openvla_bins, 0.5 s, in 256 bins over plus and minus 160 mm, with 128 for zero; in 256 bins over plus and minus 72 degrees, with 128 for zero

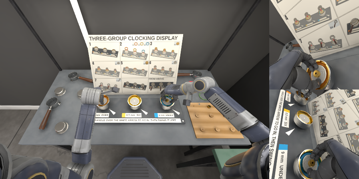R 202 64 693, 2 60 80, -83 -43 35, 27, tips 15 26 124, 23 67 125, 6 68 125, -10 41 66, -22 39 59. L -200 64 693, 1 60 80, 36 74 -56, 26, tips 14 -26 125, 24 -67 125, 6 -67 125, -10 -40 64, -22 -39 58. Base. Head 0 53. Camera 658, 0 -60 -80

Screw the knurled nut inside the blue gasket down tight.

128 127 128 128 84 70 34 128 133 128 128 121 128 128 121 128 128 128 128 128 128 128 128 128 128 128 86 73 28 129 122 128 128 133 128 128 135 128 128 128 129 128 128 129 128 128 128 128 128
